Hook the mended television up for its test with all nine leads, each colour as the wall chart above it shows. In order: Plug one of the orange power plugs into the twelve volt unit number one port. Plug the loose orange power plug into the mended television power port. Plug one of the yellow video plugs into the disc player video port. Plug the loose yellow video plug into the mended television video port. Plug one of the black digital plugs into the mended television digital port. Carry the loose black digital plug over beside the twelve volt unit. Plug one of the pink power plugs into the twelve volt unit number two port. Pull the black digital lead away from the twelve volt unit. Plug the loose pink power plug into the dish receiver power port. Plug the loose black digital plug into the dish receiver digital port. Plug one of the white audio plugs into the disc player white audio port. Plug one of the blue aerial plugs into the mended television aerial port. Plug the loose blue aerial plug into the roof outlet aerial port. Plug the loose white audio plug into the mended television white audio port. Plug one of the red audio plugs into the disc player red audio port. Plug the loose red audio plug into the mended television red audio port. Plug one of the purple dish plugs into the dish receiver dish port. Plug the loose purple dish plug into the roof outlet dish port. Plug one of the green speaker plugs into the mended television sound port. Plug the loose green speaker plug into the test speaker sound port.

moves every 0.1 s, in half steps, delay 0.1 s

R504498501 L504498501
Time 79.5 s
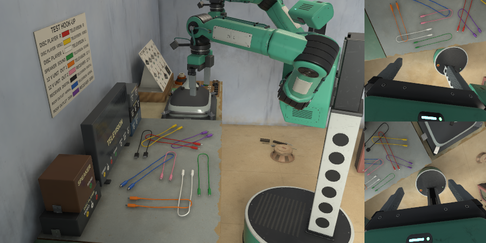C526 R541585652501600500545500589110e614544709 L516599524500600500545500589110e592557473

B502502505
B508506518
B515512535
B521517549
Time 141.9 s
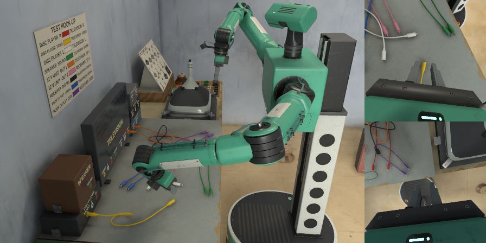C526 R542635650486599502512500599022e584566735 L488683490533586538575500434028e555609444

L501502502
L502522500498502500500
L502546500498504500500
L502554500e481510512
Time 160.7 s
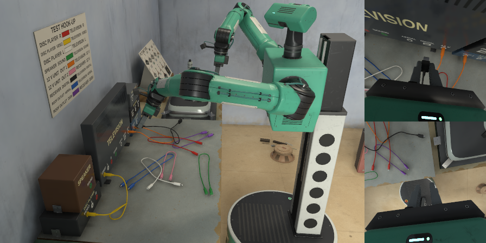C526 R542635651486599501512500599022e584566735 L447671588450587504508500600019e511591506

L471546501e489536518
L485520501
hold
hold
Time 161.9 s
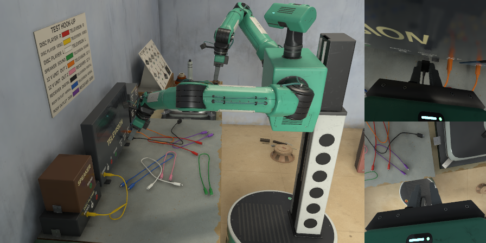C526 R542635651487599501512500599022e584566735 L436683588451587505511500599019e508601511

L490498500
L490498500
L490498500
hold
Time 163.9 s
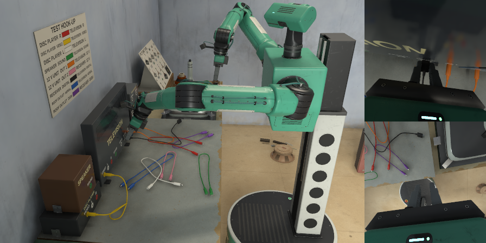C526 R542635651487599501512500599022e584566735 L433683589450586506511500599019e507602512

hold
R487514501500510502500 L505498497500500500511
R470528503501522504500 L507494498
R458538504502538507500 L520474493
R452544505504552509503 L535456484
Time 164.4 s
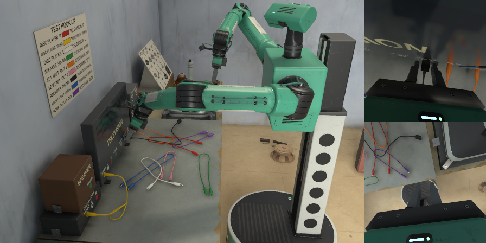C526 R539638651485599503520500598022e582567734 L434683588450586506511500599030e507602512

R452544505503558511500 L556446466499500496500e520456453
R453544505505558512500 L573446448498500491500e528452437
R453544505508558510500 L579448437499500489500e533462426
R453544505508558508505 L580454433499500489500e538468423
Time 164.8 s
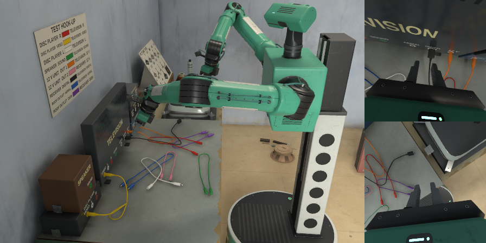C526 R528649653482597513558500581025e571565727 L445672582452588505512500599030e512592501

R452544505508558508500 L581458431499500489500e541472424
R453544507508558508500 L581458431499500489500e545476425
R455546507509558506500e431534460 L583458432499500489500e549480426
R455546505509560504505e433544463 L583460430499498489500e553484427
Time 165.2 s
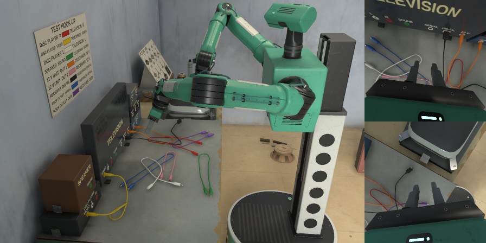C526 R517659654486595528588499548030e558564715 L462663567458591505512500599030e522586484

R455546507509560504500 L581462429499498489500e557490428
R455546505512558503500e441542457 L581464429499500489500e561494429
R457546506512558501500e442552459 L583464430499500487500
R457550506510558500500e448564469 L583464430497500487500
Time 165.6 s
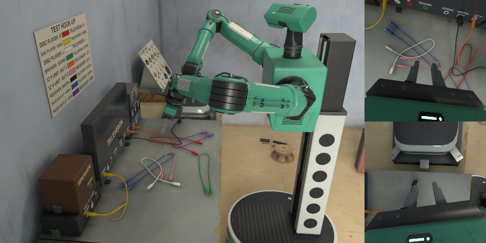C526 R506670656499592539600500504035e544573706 L480654552465593504511500599030e535583467

R459550506511556499500e452574476 L581464429497500489500
R463548507509554498500 L581464429499500489500
R474540506507544498500 L582464427499500489500
R485528502506530499500 L584464428499500489500
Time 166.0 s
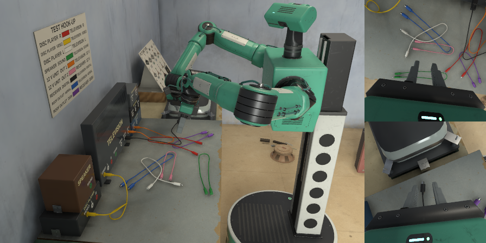C526 R497681657519588543592499461035e534587700 L498647537472596503511500599030e552585451

R493514502504514501500 L584464428499500489500
R500502502500504500500 L584466428497500489500
L583466430497498489500
L578466433499498489500
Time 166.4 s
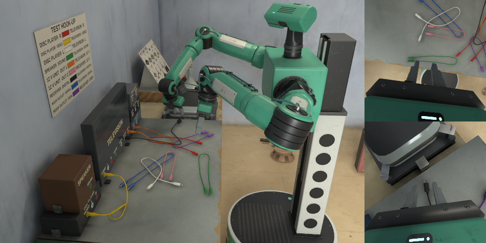C526 R495685657526587543585500448035e531591697 L516640521479598503512500599030e571596439

L563472445499500489500
L546480462
L525488481499500496500
R501500502
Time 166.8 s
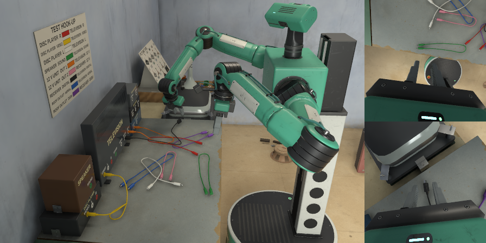C526 R495685657526587542586500448035e531591697 L530634509485599502511500599030e584608433

hold
L501498502498500500500
hold
hold
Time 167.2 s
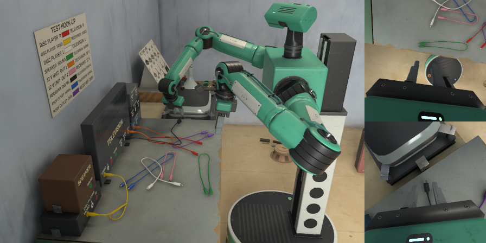C526 R495685657526587542586500448035e531591697 L530634508486599502511500599030e585608433

hold
L503496503
L503496505
hold
hold
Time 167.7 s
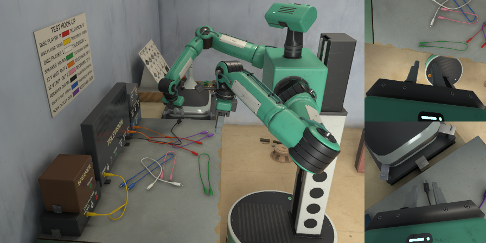C526 R495685657526587542586500448035e531591697 L531633509486599501511500599030e584608433

hold
R500518508500500500495
R501538513
R501542511e493540504
R501532506e496542509
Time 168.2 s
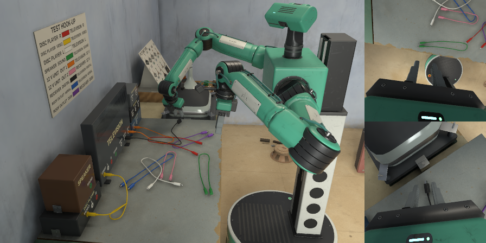C526 R495689658526587543586500448030e531594697 L531633509486599501511500599030e584608433

R499520506e496536507
R494510507
R492504506
R492500508
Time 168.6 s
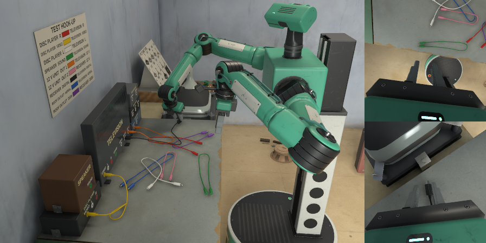C526 R494694659526587542586500448030e530600699 L531633509486599501511500599030e584608433

R489498510
R489498510
R492502508
R492500506500500500503
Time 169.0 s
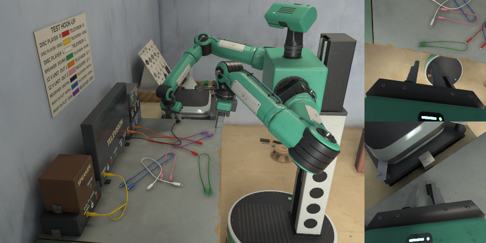C526 R491695661526587542586500448030e530601699 L531633509486599501511500599030e584608433

R500482500
R510464494500500500503
R515452491
R515454491
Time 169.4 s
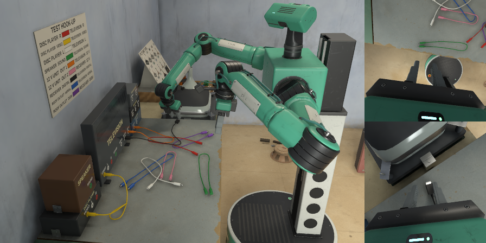C526 R491691661526587543586499448036e531599699 L530633509486599501511500599030e584608433

R510470494
hold
hold
hold
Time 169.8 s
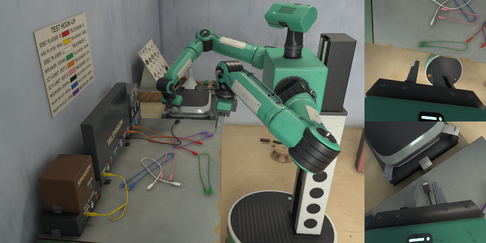C526 R492685659526587542586500448036e532595700 L531633509486599501511500599030e584608433

hold
hold
R502514500502492500500
R500530500502484500500
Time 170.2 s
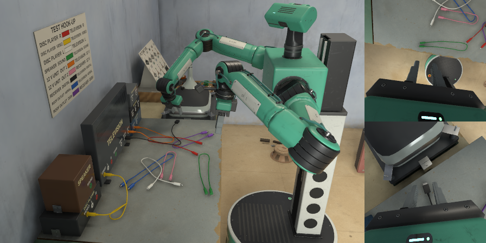C526 R492685659526587543586499448036e532595700 L531633509486599501511500599030e584608433

R499538498500482500500
R498540500500482500500
R500540500500488500500
R502532500e492516490
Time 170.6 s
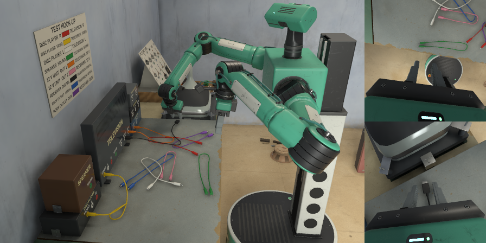C526 R492693659521586546591500460036e530599698 L531633509486599501511500599030e584608433

R502524500e496508493
R502516500
hold
hold
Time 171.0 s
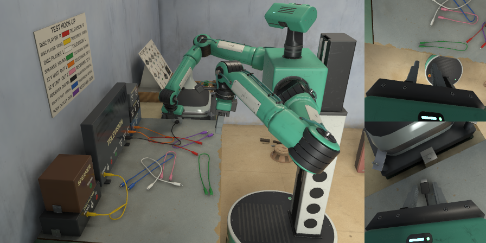C526 R492698659520586547592500461036e529602696 L531633509486599501511500599030e584608433

R501504502500500502464
hold
R499504504500500502500
hold
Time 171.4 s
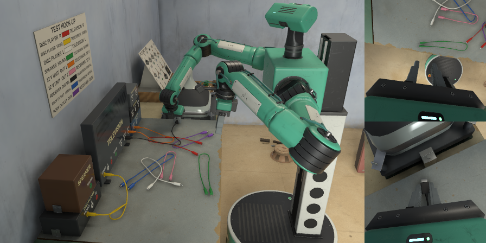C526 R492698658520586547592500461019e529602696 L531633509486599501511500599030e584608433

hold
hold
R497478503500494502500
R492448500500486502500
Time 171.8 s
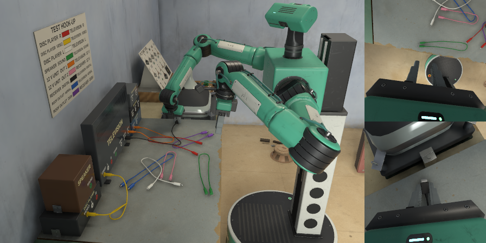C526 R492698658520586547593499462019e529602696 L531633509486599501511500599030e584607433

R488422491500468500500
R482414483500450500500
R473418477500442500500
R465426473500438500500
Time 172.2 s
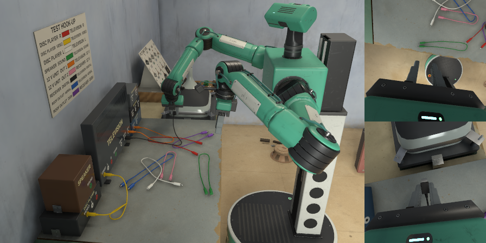C526 R488682656505587550600500490019e531592697 L531633509486599501511500599030e584608433

R459436467502436500500
R455442464502438500500e504464483
R450450459500438500500e502472482
R443460455500436500500
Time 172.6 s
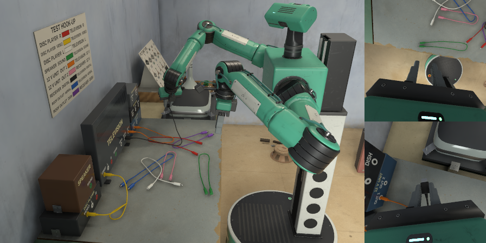C526 R480670649484586548595499532019e533583695 L531633509486599501511500599030e584608433

R439474456500436500500
R435484455500436500500
R432498457500436500500 L501498502
R433510461500438500500
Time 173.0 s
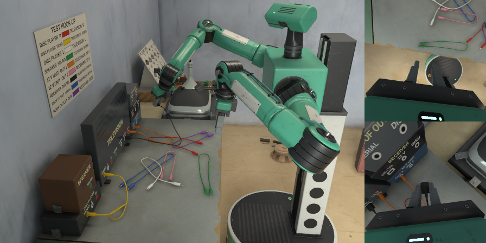C526 R464664637462587533564499577019e533581692 L531633509486599501511500599030e584608433

R434526467500438500500
R439536473500438502500
R455538483500450502500
R471530493500466502500
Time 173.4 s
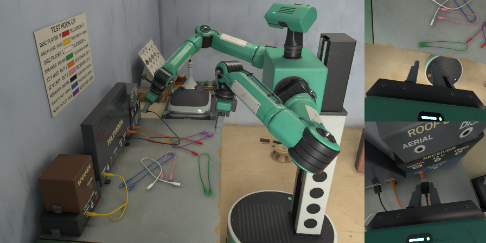C526 R450670630452587513523499597019e530588692 L530633509486599501511500599030e584608433

R486516499500482500500
hold
hold
hold
R488500507498500500500e497504495
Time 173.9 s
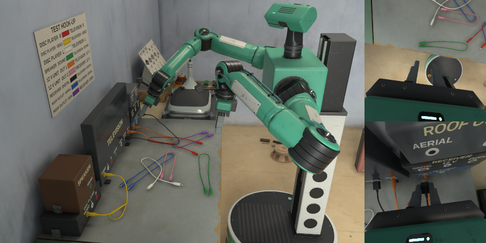C526 R447673629451587507512498599019e529592693 L531633509486599501511500599030e584608433

R477500511e494506490
R478500507498500500500
R484498504
R489498503
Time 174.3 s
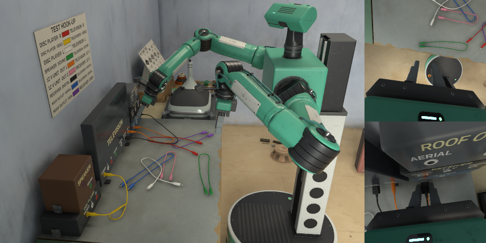C526 R443673630451587506512499599019e529593692 L530633509486599501511500599030e584608433

R491498502
R491498502
R489498503
hold
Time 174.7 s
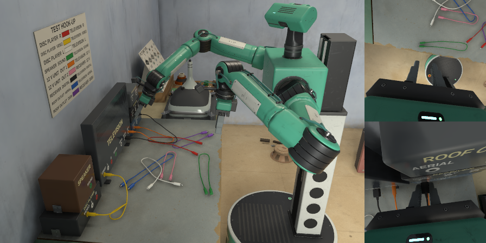C526 R440673631451587506512500599019e528594691 L531633509486599501511500599030e584608433

R493498504
hold
hold
R488498505
R484498506
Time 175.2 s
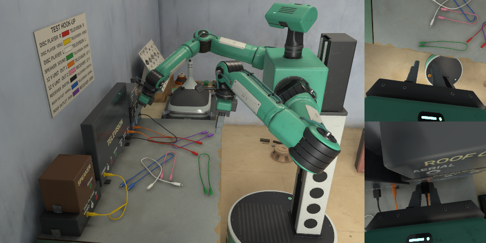C526 R440673631452587506512500599019e528595691 L531633509486599501511500599030e584607433

R482498506
R480498507
R484498506
hold
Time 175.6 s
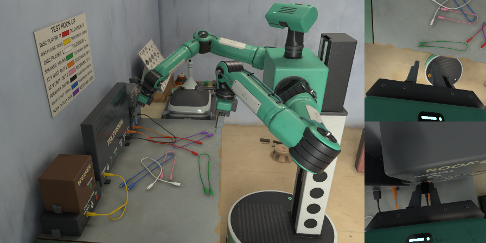C526 R439673631452588506512500599019e527595690 L531633509486599501511500599030e584607433

R490498506
R497498505
R501498504
R505498503
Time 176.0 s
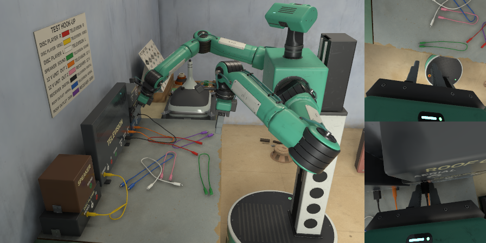C526 R439673631452587506511500599019e527595690 L530633509486599501511500599030e584607433

R508498502
hold
hold
R506498501500500498511 L487514509500490502500
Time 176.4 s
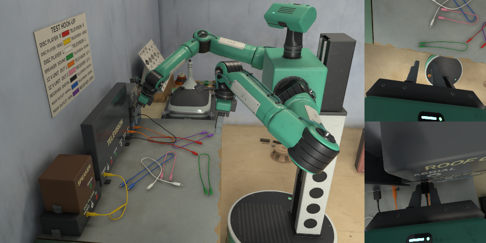C526 R439673631450587506511500599019e528595691 L530633509486599501511500599030e584608433

R510494502 L469532517501480506500
R524476502 L453546521500462510500e469470511
R547454503 L446554526499446512500
R576432509499500496500 L446556528496440516500
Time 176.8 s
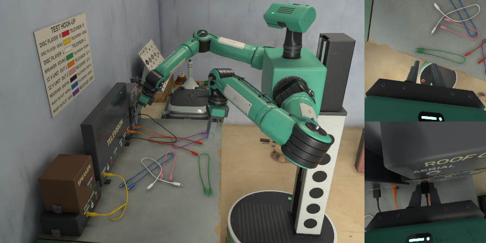C526 R441673631452588506511499599019e528594691 L521642512482598497489501599030e580604434

R597434516498500491500 L448556528496440517500
R600454519499500489500 L441558529494440515500
R602460519499500487500e544462546 L438562528493440513500e401452558
R606464520499502487500e546462546 L440562526493440513500e398458572
